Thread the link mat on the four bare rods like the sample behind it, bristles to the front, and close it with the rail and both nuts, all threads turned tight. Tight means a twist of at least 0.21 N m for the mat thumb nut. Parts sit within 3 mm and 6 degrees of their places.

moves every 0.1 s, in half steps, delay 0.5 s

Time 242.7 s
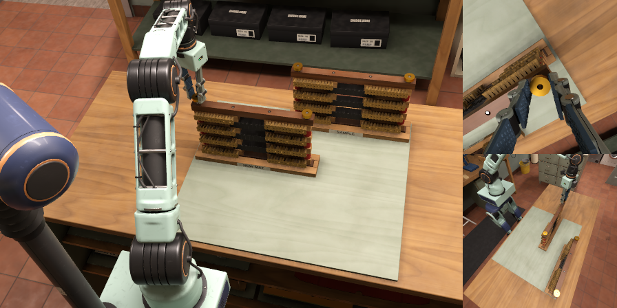C549 R447759531500600500417500555029e443669445

hold
hold
hold
hold
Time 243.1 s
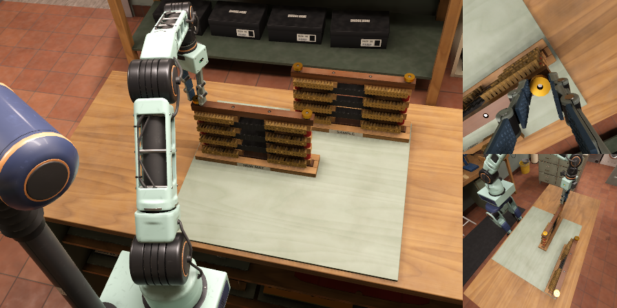C549 R447760531499600500417500555029e443669445

R500500500500530500500
R500500500499562499500
R500500500499588499500
R500500500500604497500
R500500500500614497500
R500500500499616499500
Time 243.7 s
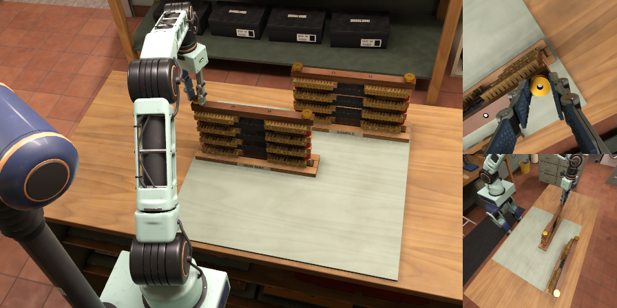C549 R447760531499600500422500562029e443669445

R500500500499616499500e470506504
R499500499499614499500
R500500497499616499500
R500500497499616499500
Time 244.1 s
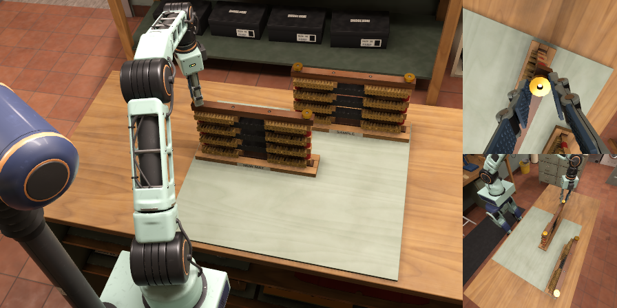C549 R447760531500600500485500599029e439669446

R499500499499616499500
R500500500499616499500
R500500500499616499500e473512504
R500500500499616499500
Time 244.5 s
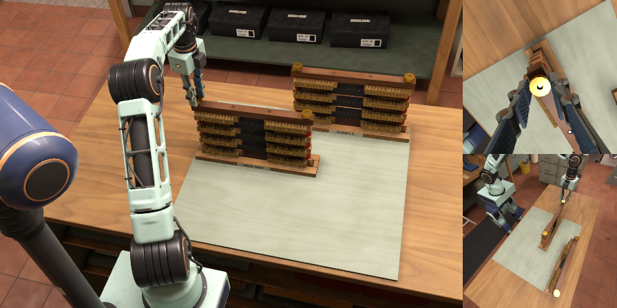C549 R447760531500600500566500575029e433670446

R500498500500616497500
R499498501500616497500
R497498500500614497500e470510501
R497498500500614497500
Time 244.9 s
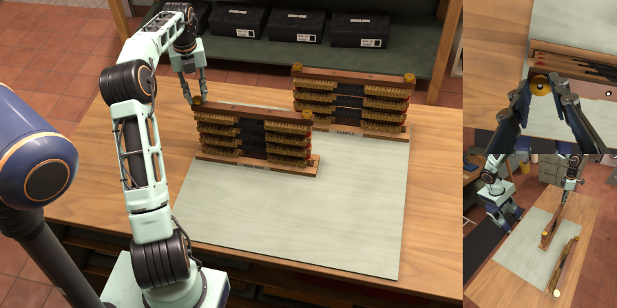C549 R447760531500600499600500498029e428672447

R497498500500616497500
R496498499500614497500
R496498499499616499500e473518504
R496498499500616500500
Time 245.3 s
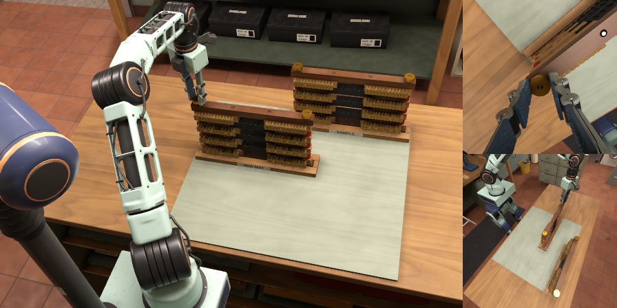C549 R447760531499600499563500422029e423674448

R497498500499616499500
R497498500499610499500
R497498500500588500500
R497498500501562499500e484510501
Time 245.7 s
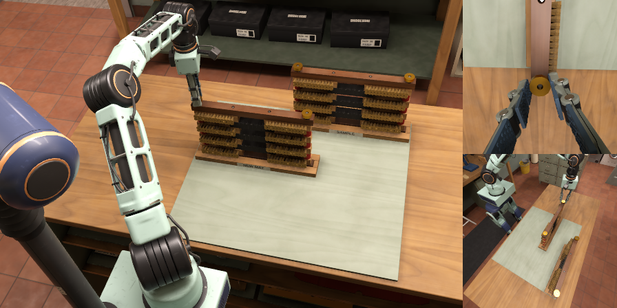C549 R447760531500600499481499402029e418677449

R497498500501544499500
R496498501500532500500
R497498500500516500500
hold
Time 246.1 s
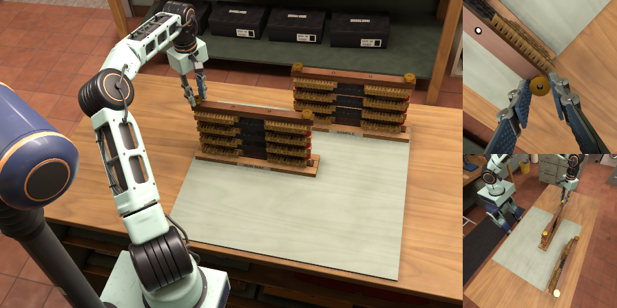C549 R447760531500600499417499444029e414680450

R497498500500500500500
hold
R497498500501496501510
R497500500501472501509
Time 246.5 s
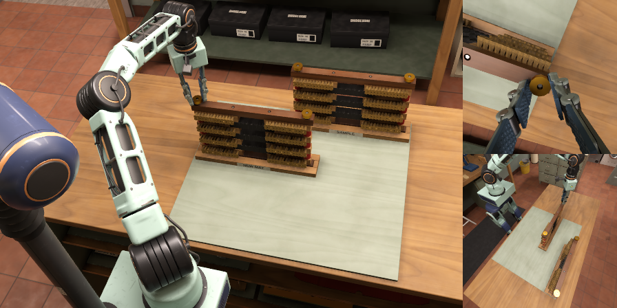C549 R447760531500600499406500467029e412681450

R500500500500442500500
R504502499499416499500
R504500499500398500500e514488497
R500500500499390501500
R500500500500390500500
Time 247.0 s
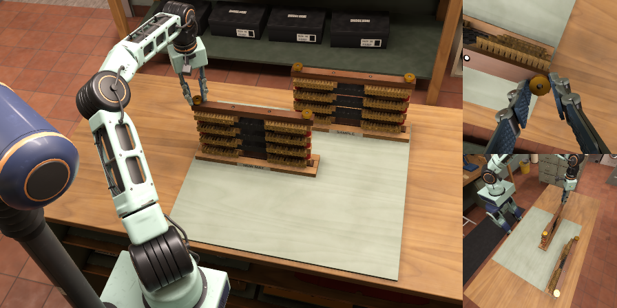C549 R447760531500600499409499459038e413681450

R501500501501390501500
R501500499500390500500
R500500500500390500500
R499500501499390501500e518490496
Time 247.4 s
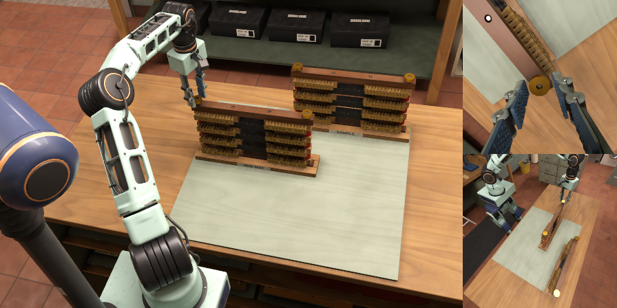C549 R447761531501600499468499405038e416678449

R500500500499388501500
R500500500499392501500
R500500500501392501500
R501498499501390501500
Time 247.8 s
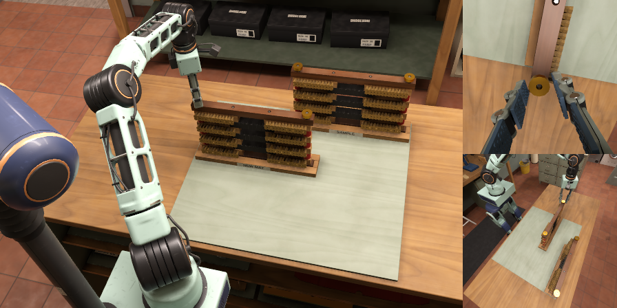C549 R447760531501600500539499408038e421674447

R501498499500388500500
R500500500499388501500e520498500
R499500501499388501500
R500502500500388500500
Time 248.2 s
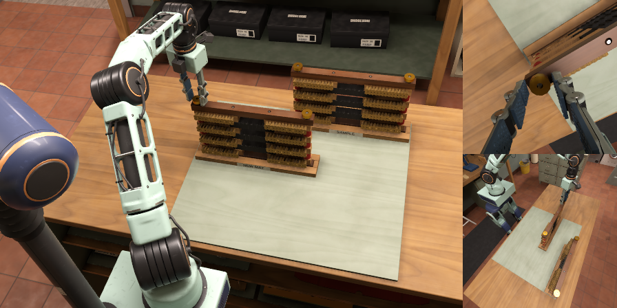C549 R447760531500600500594500467038e426672447

R500500500500390500500
R500500500499390501500
R500500500499390501500
R500500500500390500500
